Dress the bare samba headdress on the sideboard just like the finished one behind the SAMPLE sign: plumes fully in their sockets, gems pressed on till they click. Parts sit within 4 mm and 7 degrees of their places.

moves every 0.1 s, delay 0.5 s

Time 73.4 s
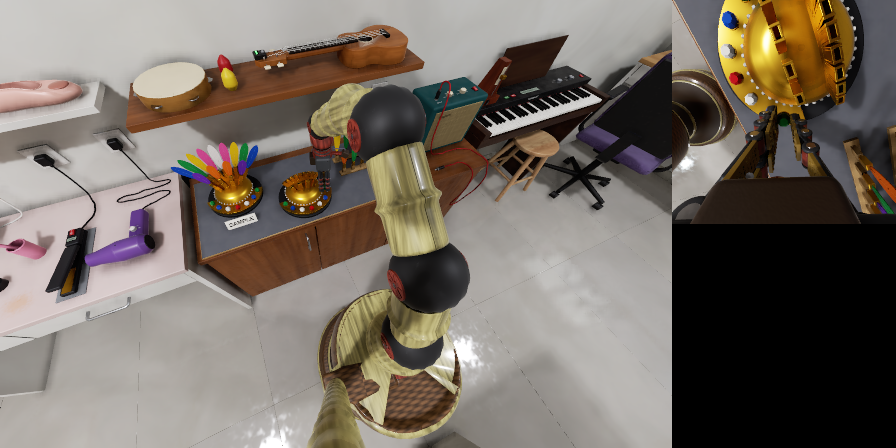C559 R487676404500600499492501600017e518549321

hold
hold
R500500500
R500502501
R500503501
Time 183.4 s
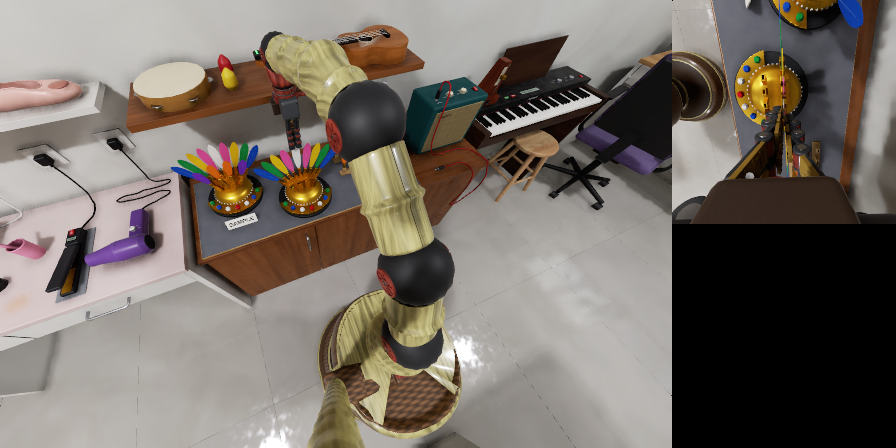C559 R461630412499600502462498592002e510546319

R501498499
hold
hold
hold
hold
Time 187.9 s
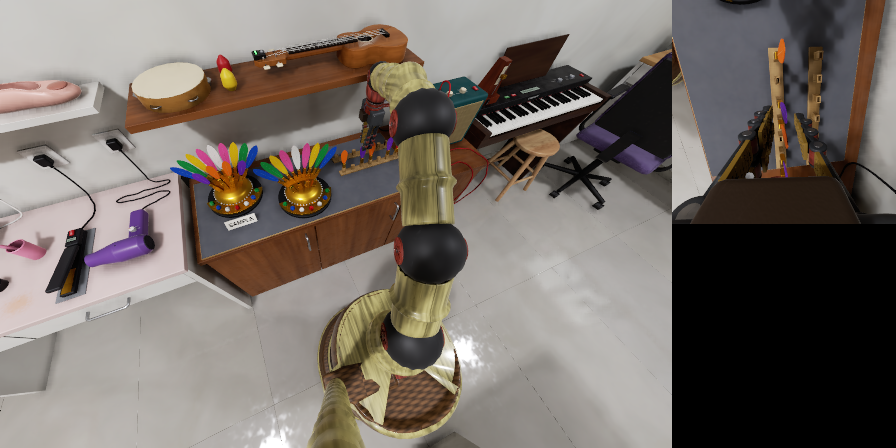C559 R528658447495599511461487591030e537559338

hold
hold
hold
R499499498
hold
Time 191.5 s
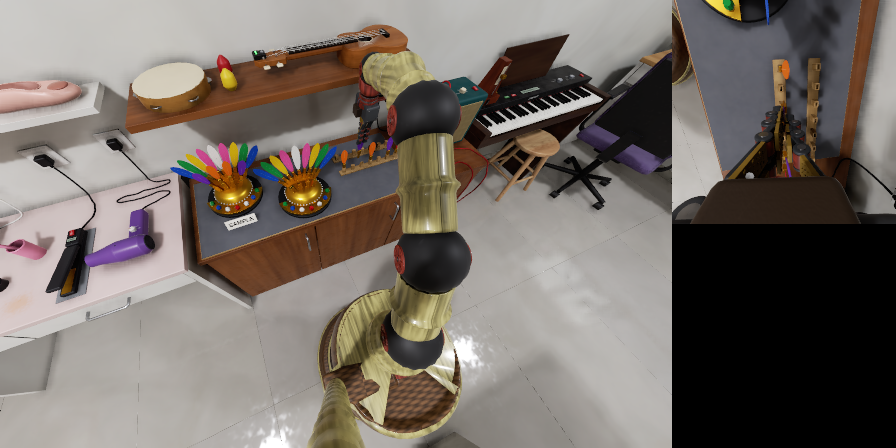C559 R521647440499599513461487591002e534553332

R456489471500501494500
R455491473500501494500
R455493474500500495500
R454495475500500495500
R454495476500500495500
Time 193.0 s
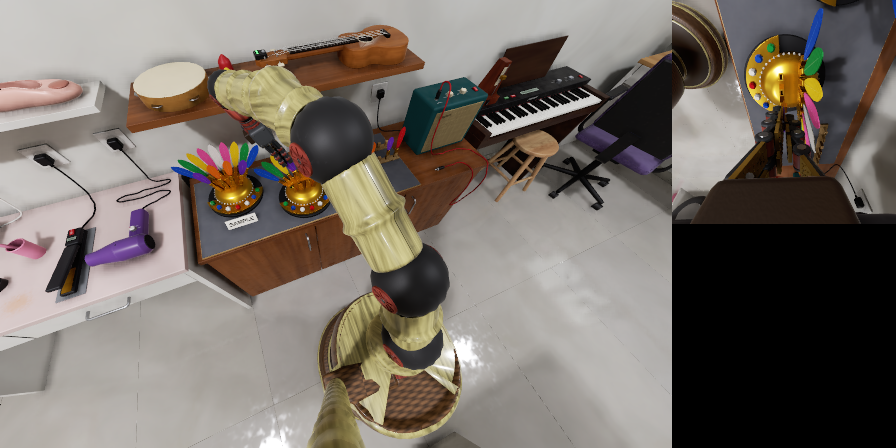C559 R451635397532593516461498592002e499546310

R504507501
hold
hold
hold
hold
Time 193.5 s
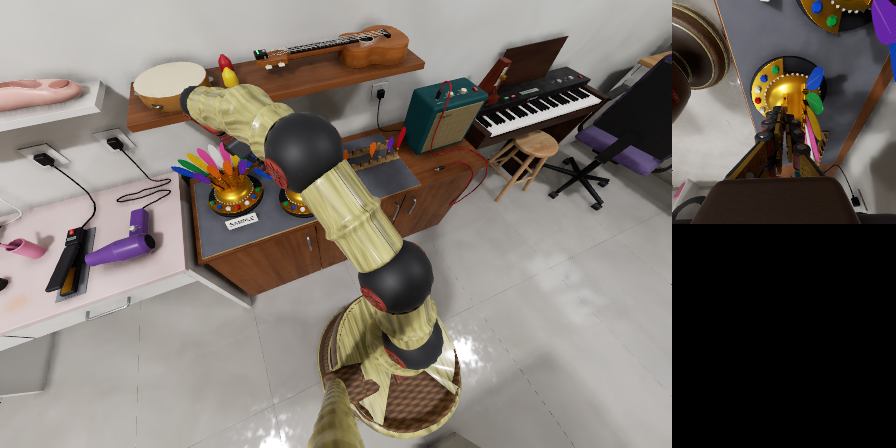C559 R441641392537591516461500592002e489552310

hold
R502498500
R503498500
hold
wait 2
R502500499
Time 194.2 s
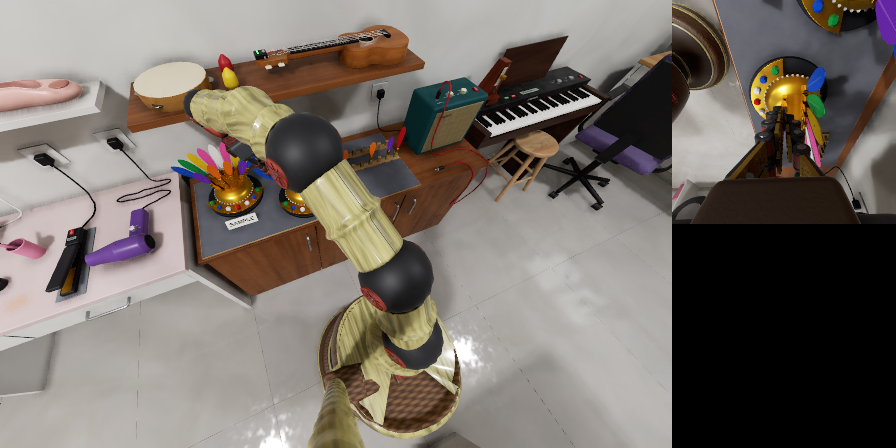C559 R441641392537591516461500592002e489552310

R502502500
R502503501
R503503501
R503503500
R504503500
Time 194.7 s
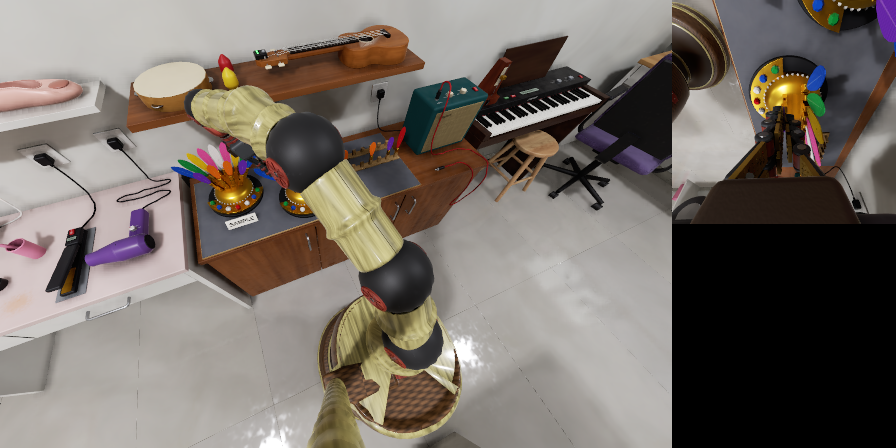C559 R442642392537591516461500592002e490552310

R504503500
R504503500
R503503501
R504503501500500499500
R504504501
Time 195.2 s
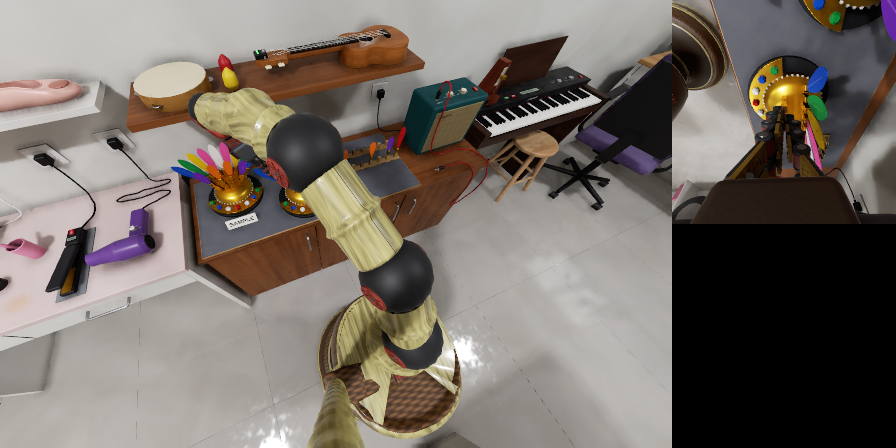C559 R442644392537591516461500592002e489552311

R504503500
R505503500
R505503500
R505503501
R504503501
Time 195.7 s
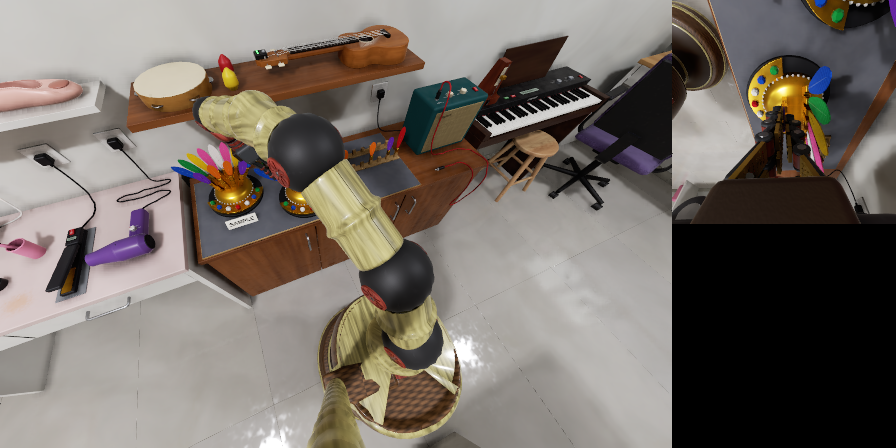C559 R444647393537591516461500592002e490553311

R504504500
R504504500
R505504500
R502498499500500499500
hold
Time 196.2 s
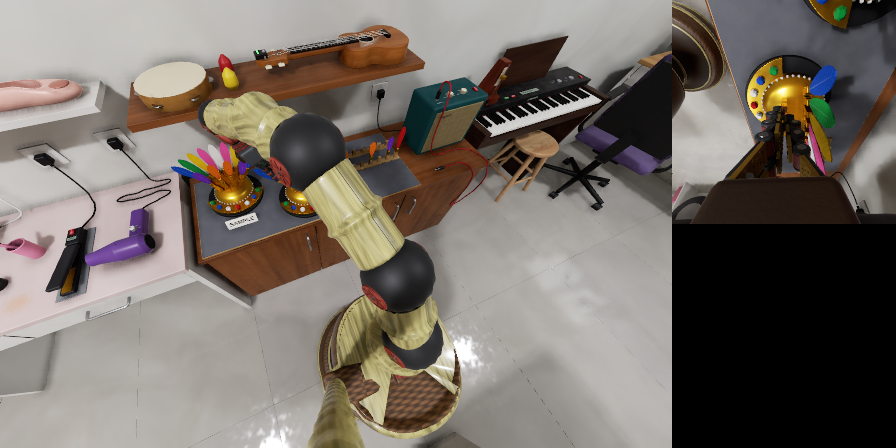C559 R445649394537592516461500592002e490553312

hold
hold
hold
hold
R502498500501500499510
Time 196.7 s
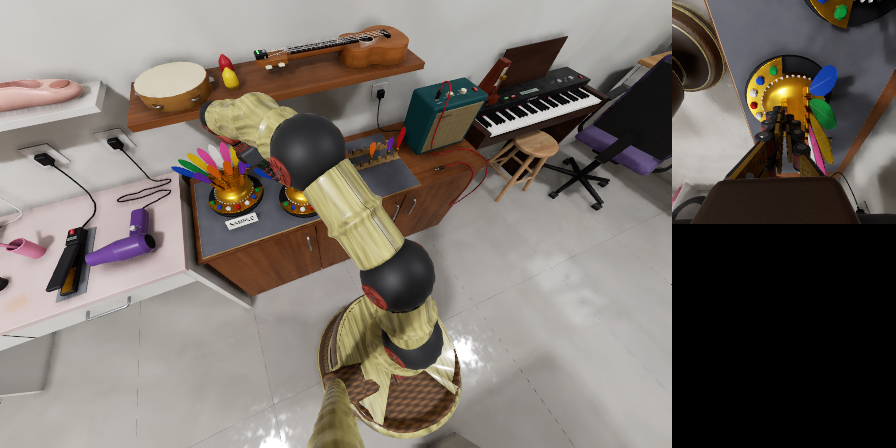C559 R445650394537592515461500592002e490553312

R502498500501500499509
hold
hold
R501498499500500499500
hold
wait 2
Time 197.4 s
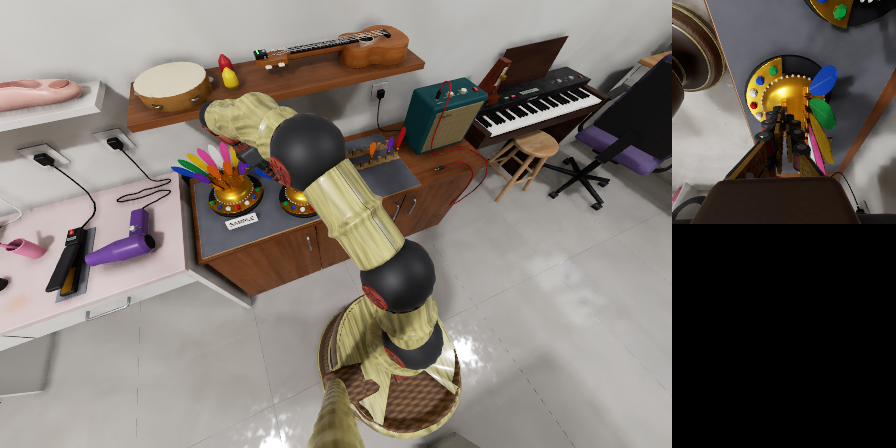C559 R445650394537592516461500592002e490553312

hold
R499492498
R496485497500500500515
R494479496
R497477496
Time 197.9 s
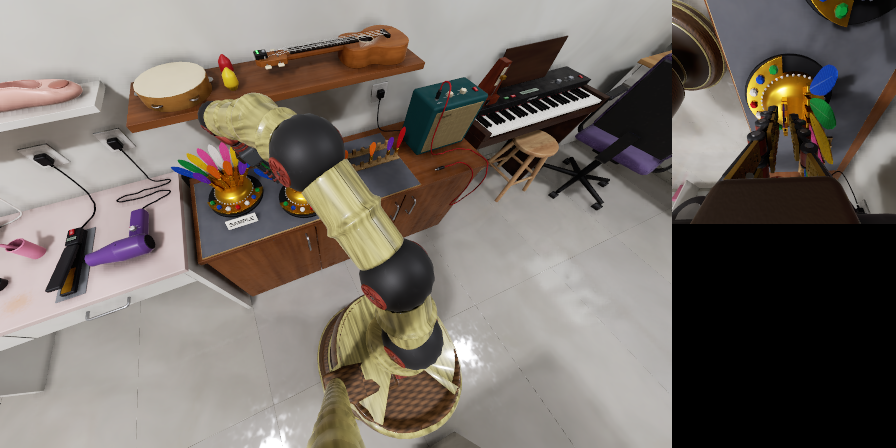C559 R445650394538591516461500592015e490553312

R506478499500500502500
R519481502500500504500
R534485507500500505500
R545488512499500506500
R549491517499500507500
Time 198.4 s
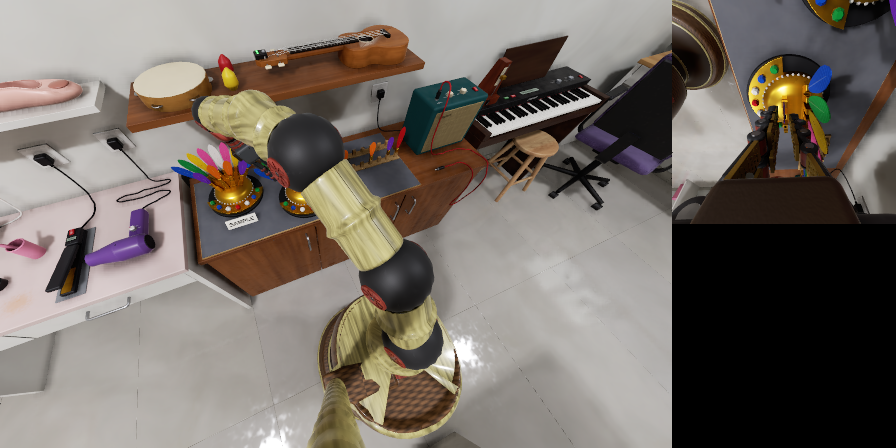C559 R443645393538591516461500592015e490552311

R549491521499500507500
R549492522500500507500
R549492523500500507500
R549493523500499507500
R548495525500499507500
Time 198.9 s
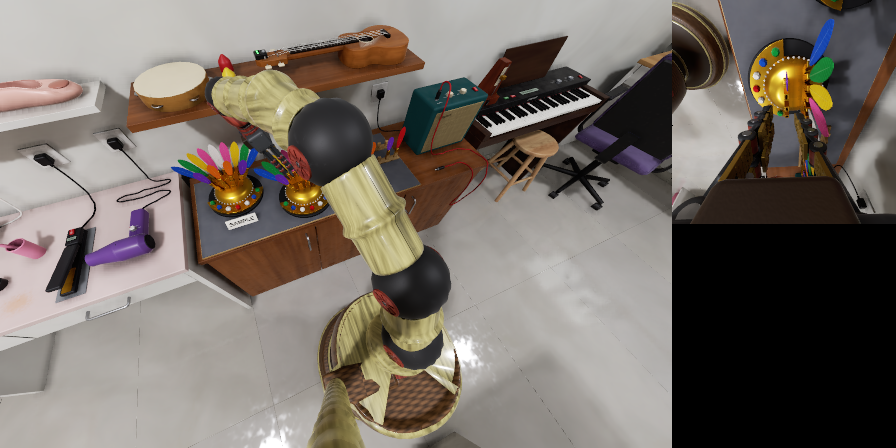C559 R455637396531594516461498592030e500545308

R546501527500500507500
R543506530499500507500
R538514533499499507500
R533520536500499507500
R527527536500500507500
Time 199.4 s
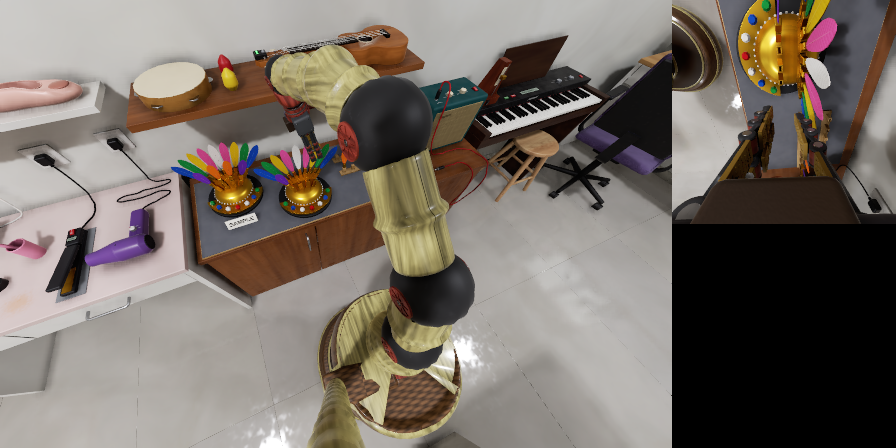C559 R483633409516598514461493592030e518539309

R521531535500500507500
R514533528500499505500
R508531519501499503500
R502525510
R499520503
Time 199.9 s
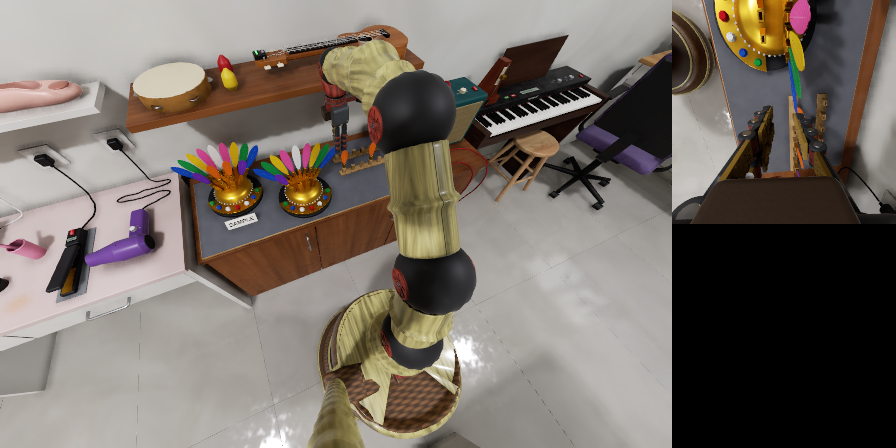C559 R501639425504599512461490592030e525544319

R498516500
R499514500
R499508500
hold
hold
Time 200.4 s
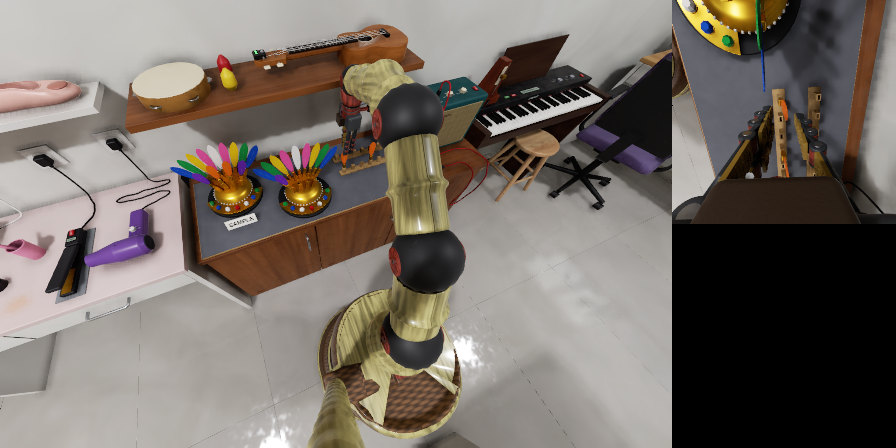C559 R508656438496599511461488591030e528554332

hold
hold
hold
R500499499
hold
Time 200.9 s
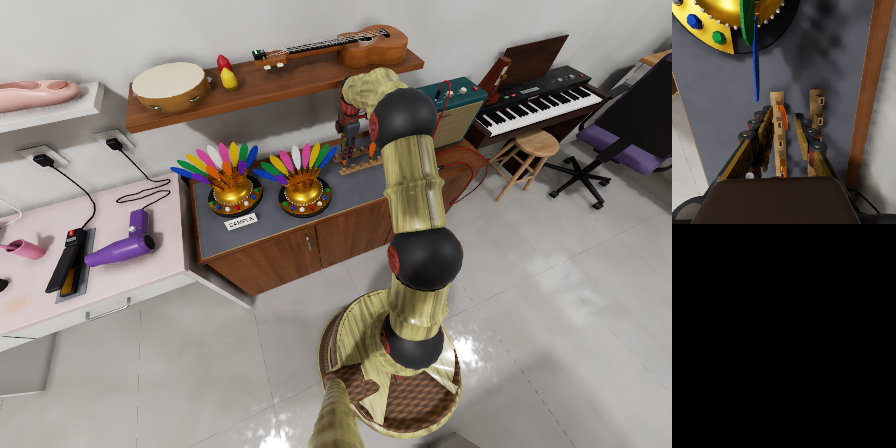C559 R507663439496599512461488591030e528557334

hold
R500498499
hold
hold
R500498499500500501470
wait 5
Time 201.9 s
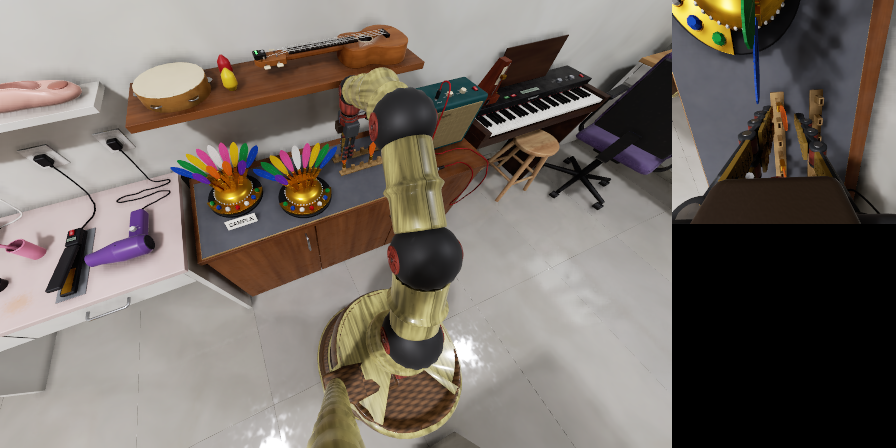C559 R507663439496599512461488591030e528557334

hold
hold
hold
hold
R500498501501500500500
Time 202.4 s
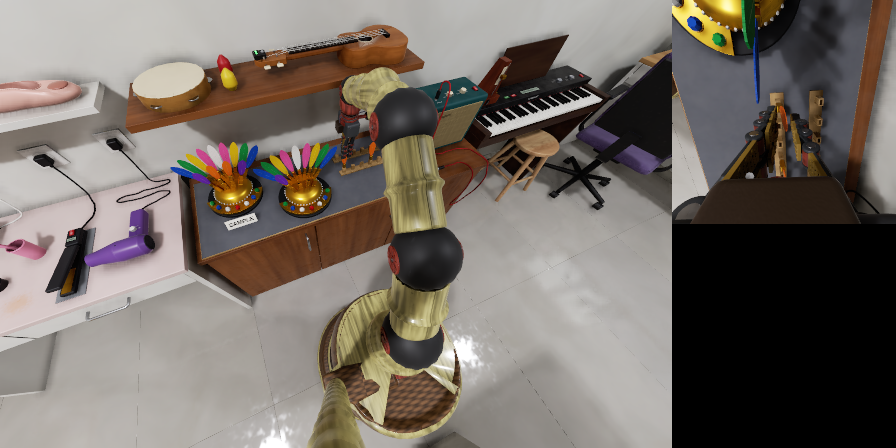C559 R507663439495599512461487591014e528557334

hold
hold
R500491502
R500484502
R500476502
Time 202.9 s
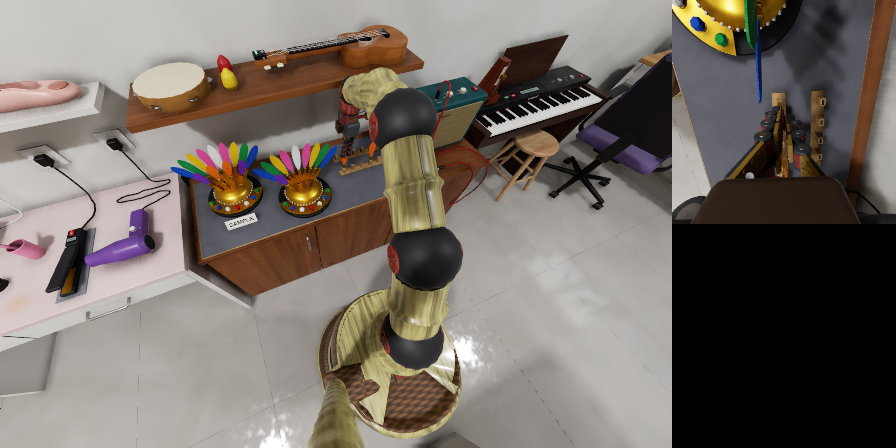C559 R507663439496599510461489592003e528557335

R499473500
R499470494
R499469485502500500500
R497471470499500498500
R490474462498500496500
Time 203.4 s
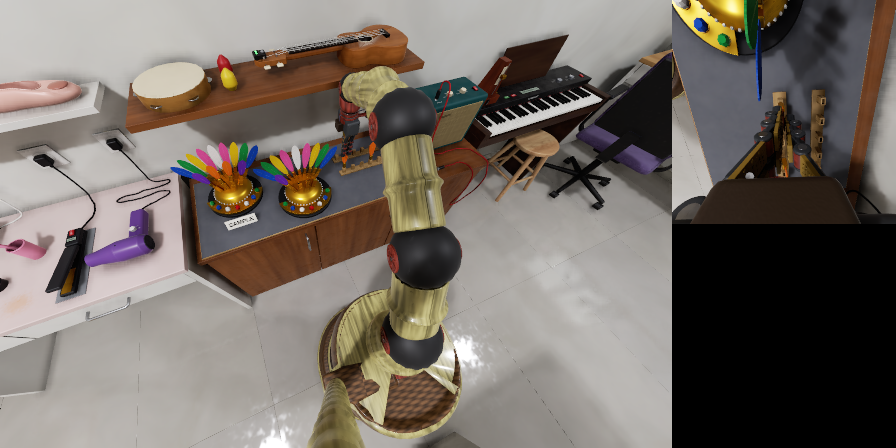C559 R507660439497600509461490592003e528556334

R479478461498500496500
R467480465498500496500
R460483471497501496500
R457484474497501496500
R455486476498500497500
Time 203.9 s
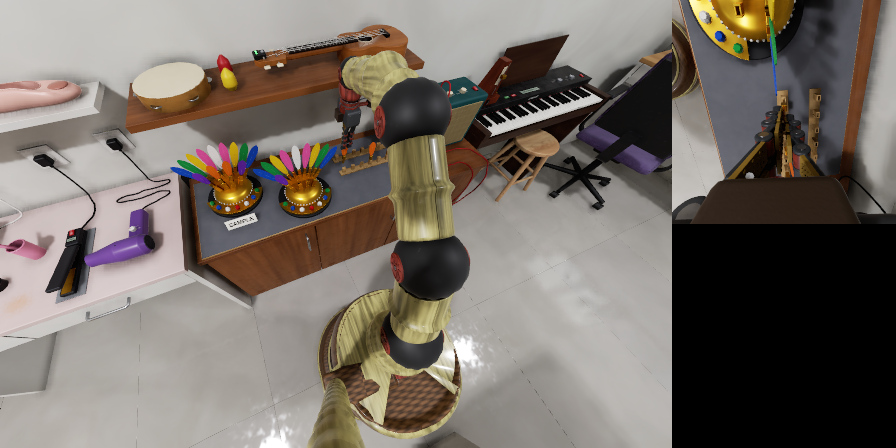C559 R506647432497599511461488591002e528548325

R454486476498500497500
R454486476498500497500
R455488477498500498500
R459491479499500498500
R464494481499500498500
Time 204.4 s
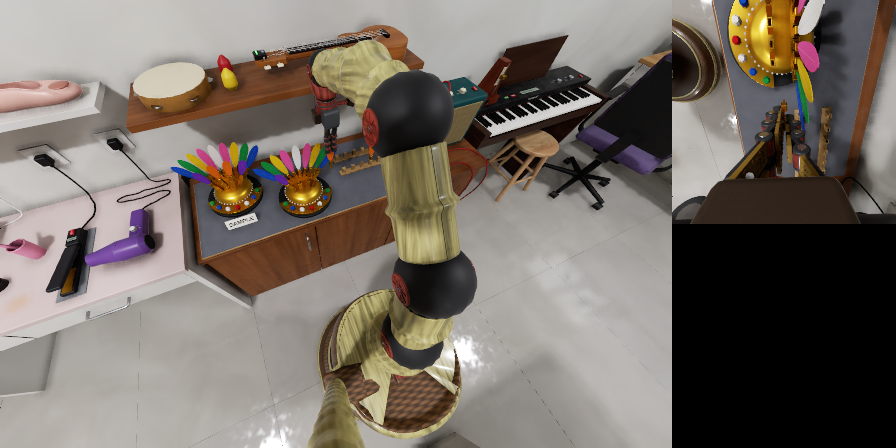C559 R490637415505600509461494592002e521541314

R473500485
R482507491499500499500
R493513495
R500514499
R503507500
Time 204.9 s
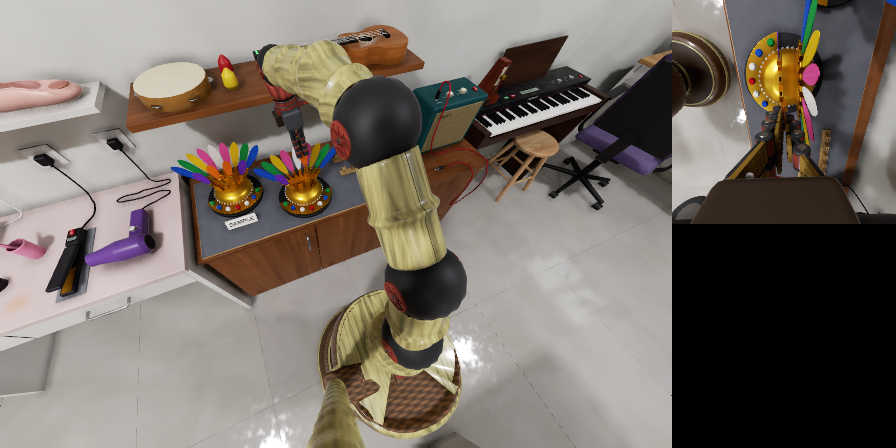C559 R466631403511599507461498592002e511541310

hold
hold
hold
R501499499
hold
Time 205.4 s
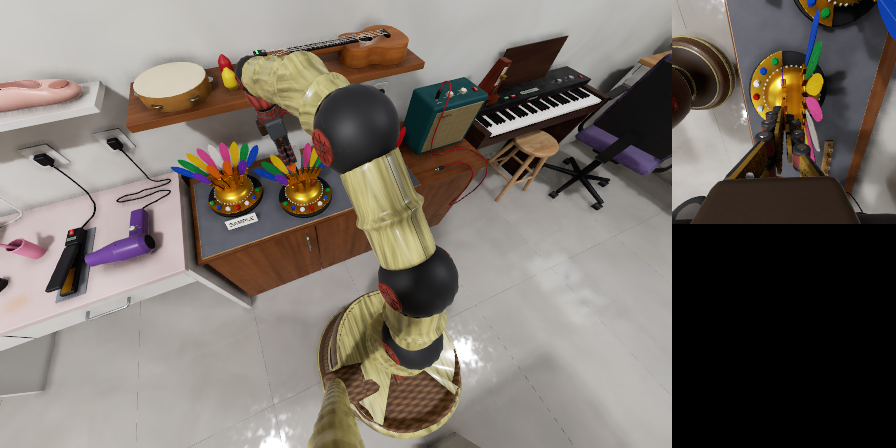C559 R457636399513599505461500592002e506543311

hold
R502498499
hold
hold
hold
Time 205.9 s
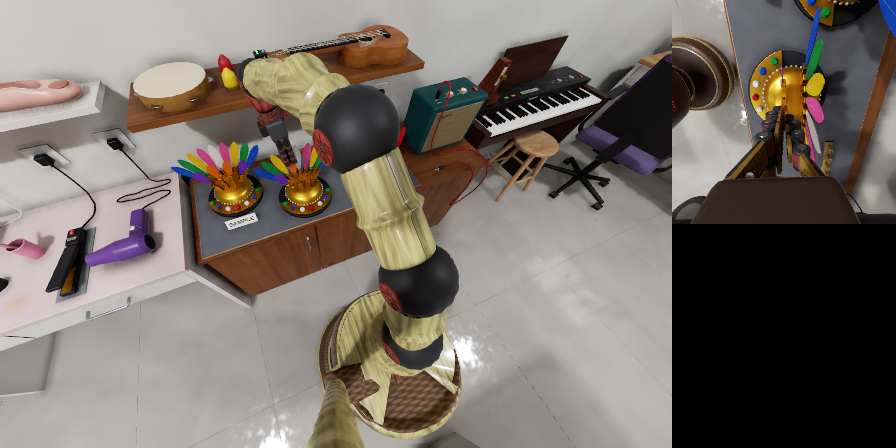C559 R457636399513599506461500592002e506543311

R502500499
R503502500
R503503500
R503504499
R502504499
R502504499
R502504500
R502504500
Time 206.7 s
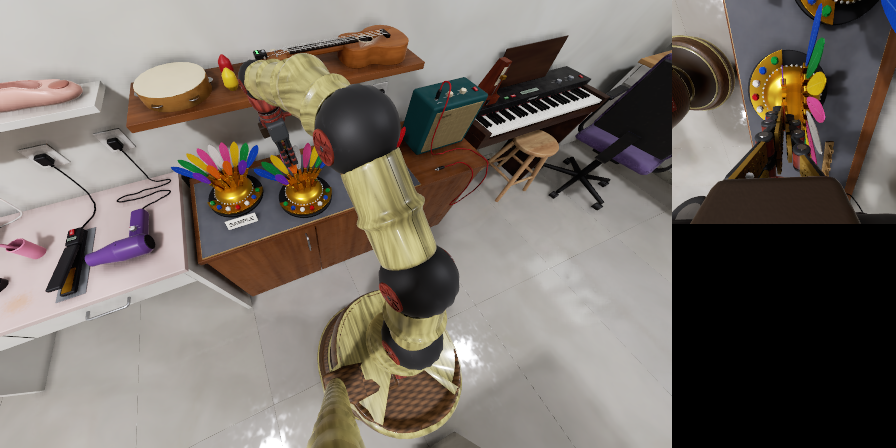C559 R458637399513599506461500592002e507543311

R502504500
R502504499
R502504499
R502504500
R502504500
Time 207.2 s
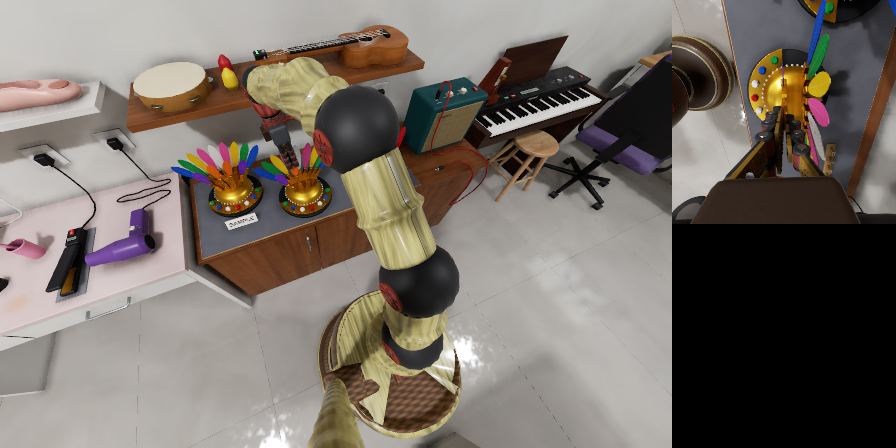C559 R458640399513599505461500592002e506544311

R502504500
R502504500
R502504499
R502504499
R502505499
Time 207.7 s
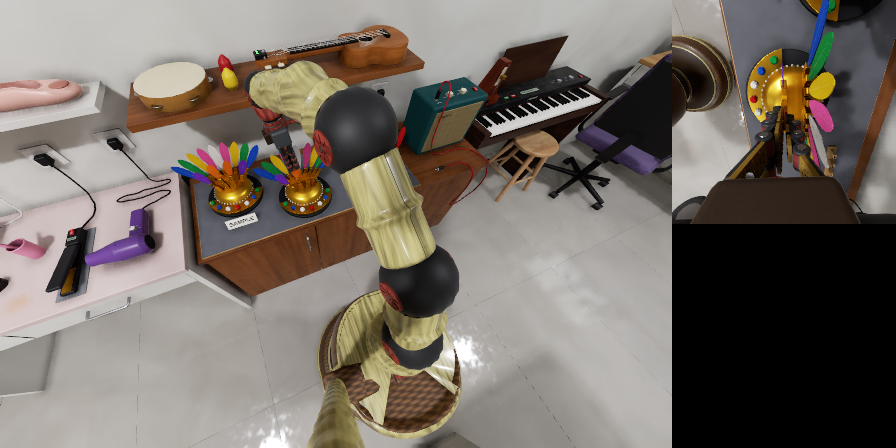C559 R458644399512599505461500592002e506544312

R501499500
hold
hold
hold
hold
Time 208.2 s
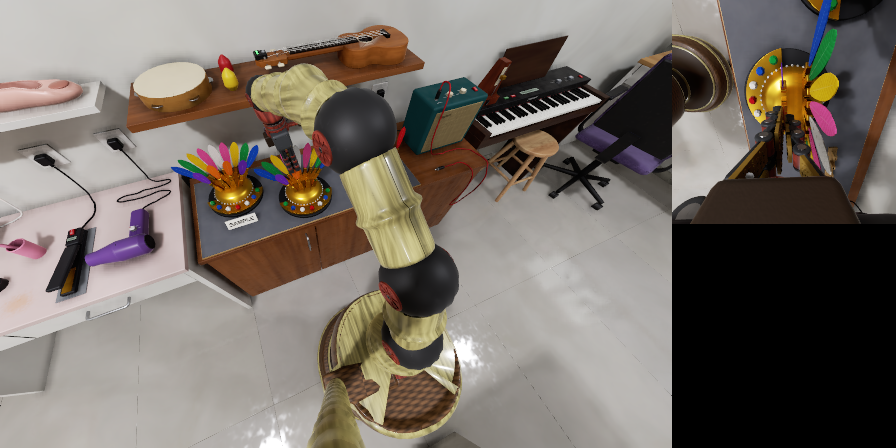C559 R458646400512599506461499592002e506545313

hold
R501499499500500500510
R501499499500500500509
hold
R502498499
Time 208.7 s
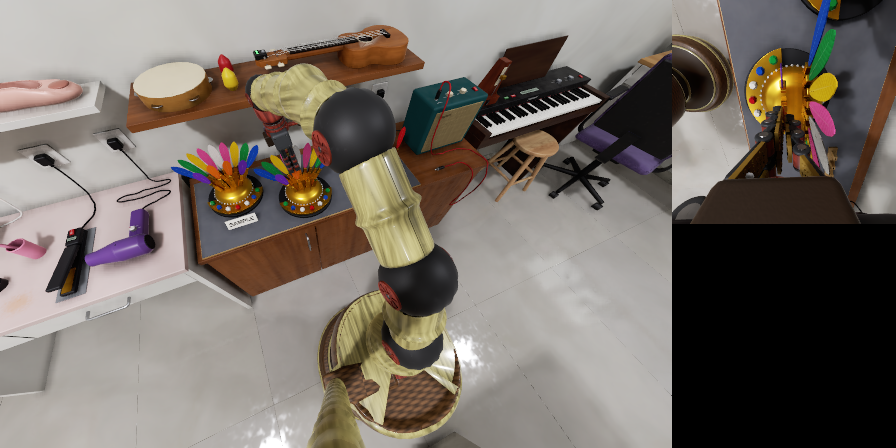C559 R458645400513599505461500592002e506545313

hold
R501497499
hold
hold
hold
hold
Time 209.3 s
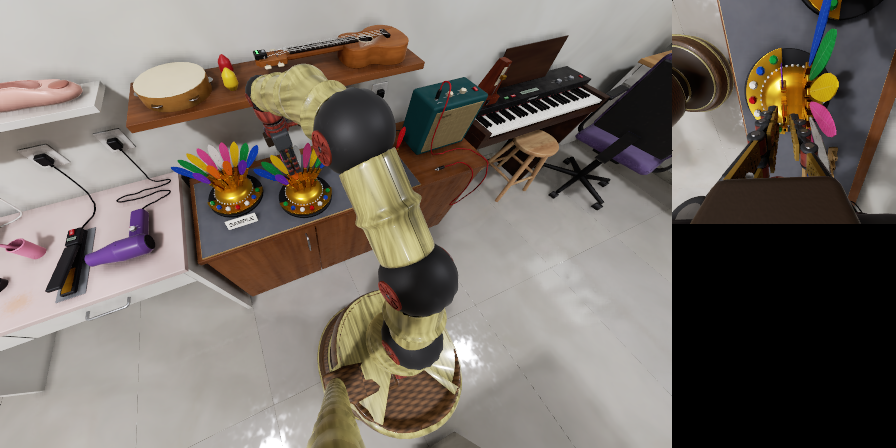C559 R459646399513599505461500592015e506545313

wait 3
R501490499
R500482499500500500515
R500477499
R504477499
R515481503500500501500
R529488507
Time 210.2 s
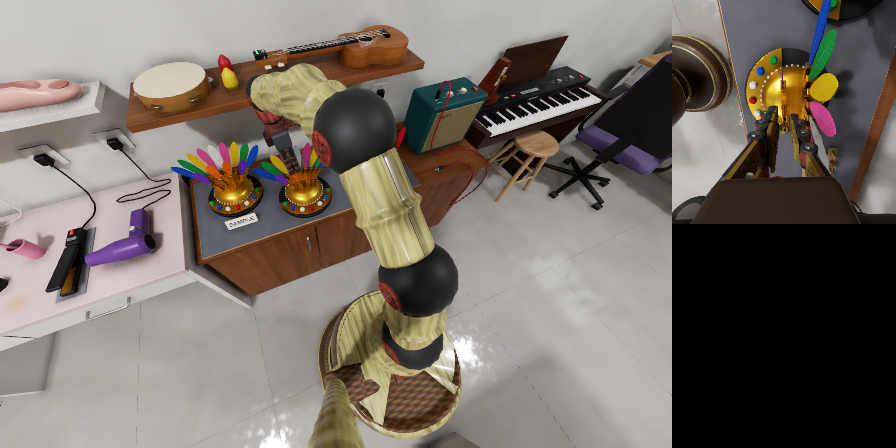C559 R458645399513599505461500592015e506545312

R542496512501500502500
R549500516501500503500
R552502520
R551503523501500502500
R550504525502500502500
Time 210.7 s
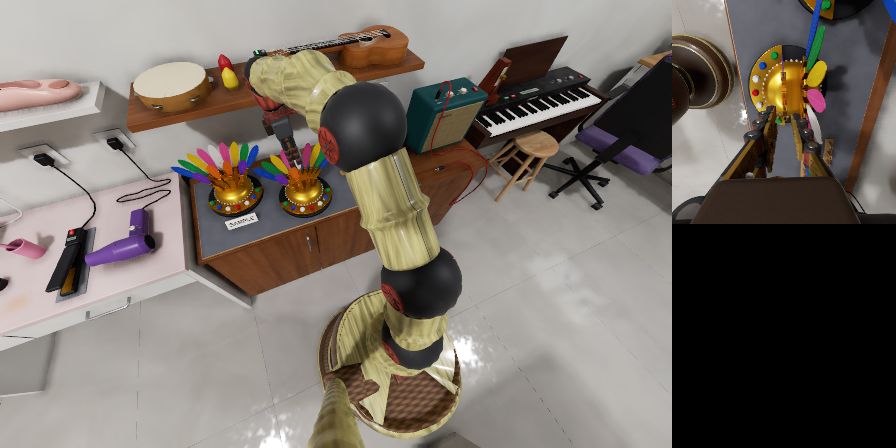C559 R464635401512599506461499592028e510542310

R550504526502500502500
R549504527501500502500
R548505528501500502500
R548506529502500501500
R548507528502500501500
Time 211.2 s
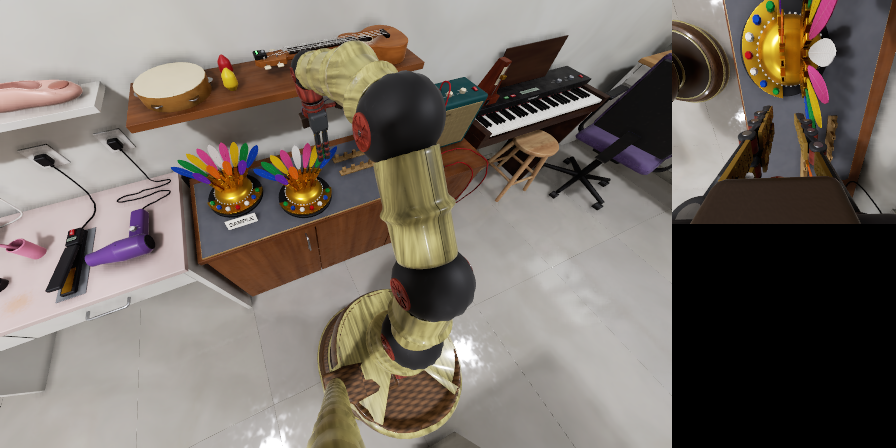C559 R487637411507600507461497592030e519540312

R548507528502500502500
R547507529502500502500
R546508529502500502500
R546508529502500502500
R546508530
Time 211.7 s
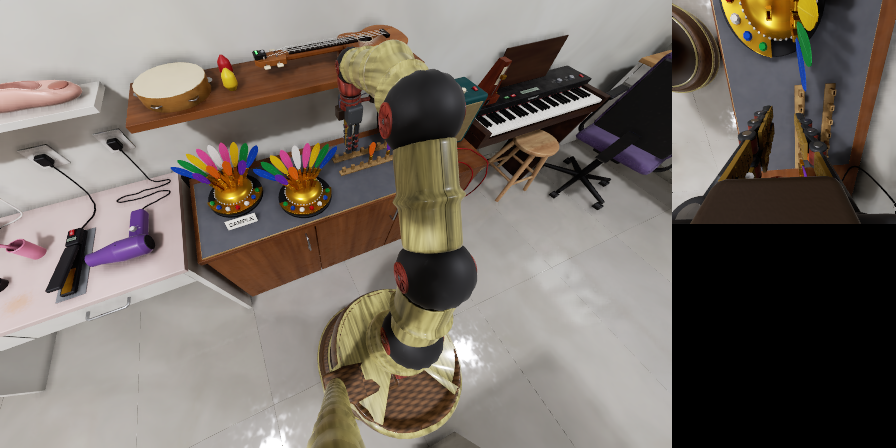C559 R513640426503600508461494592030e529544320

R545508530501500502500
R544510530501500502500
R542511530502500502500
R534515525
R524518519
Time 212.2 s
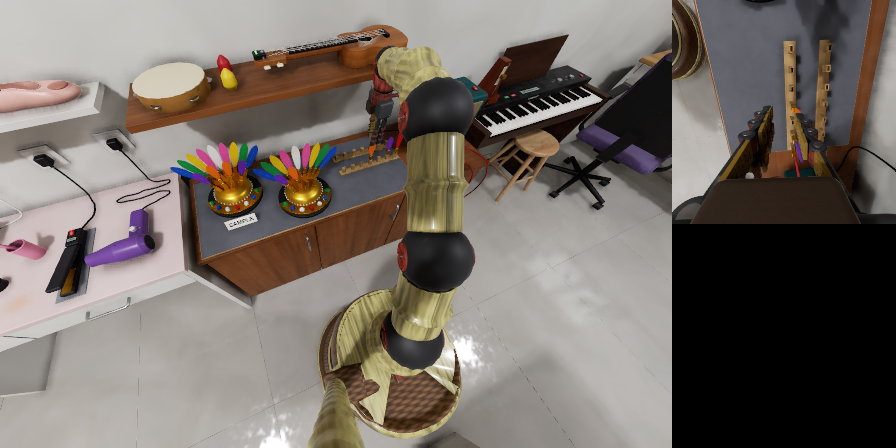C559 R537645442499599510461490592030e539552332

R511519511
R502519504
R499517500501501500500
R499514500
R499507500501500500500
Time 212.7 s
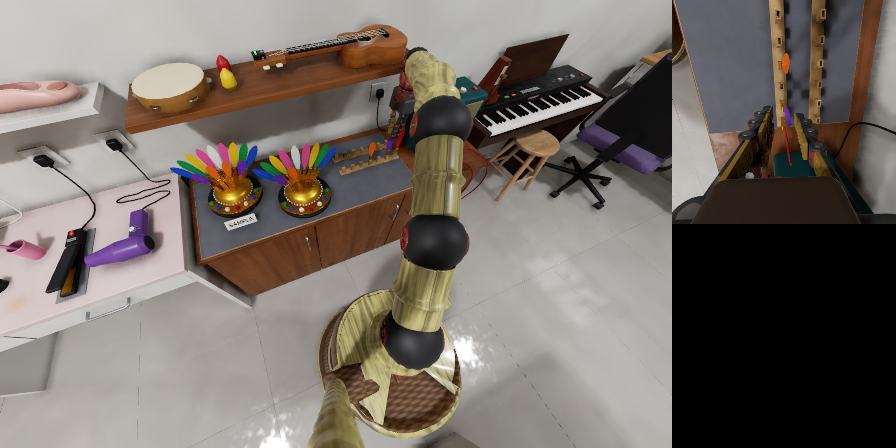C559 R558653458495599511461488592030e550567346

hold
hold
hold
hold
hold
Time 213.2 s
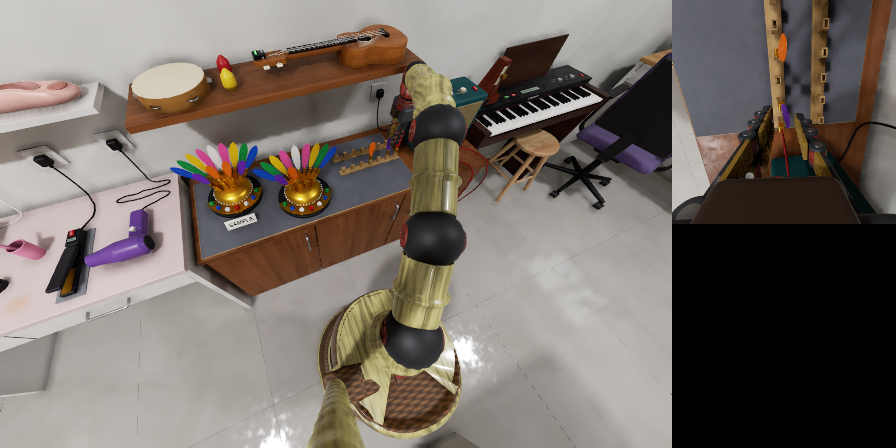C559 R560663461495599511462488592030e552573350

R498498498
R498498498
hold
hold
R498499500
R498499501500500500470
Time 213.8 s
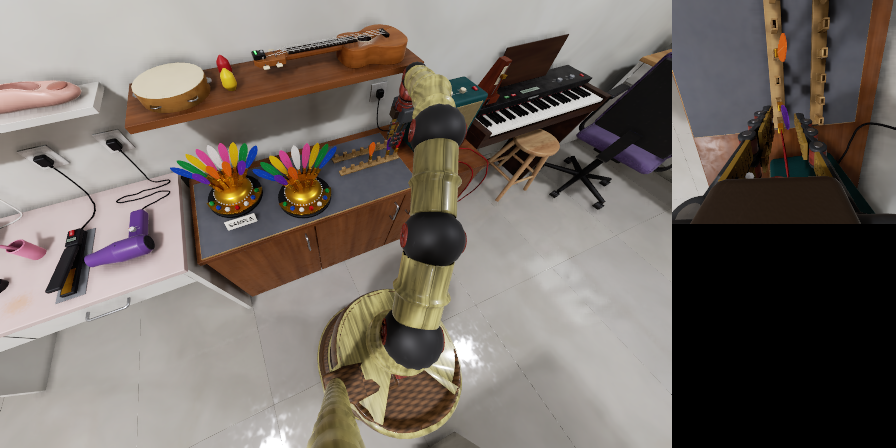C559 R560663461495599512462487592030e552573350

R498499500
hold
hold
hold
hold
hold
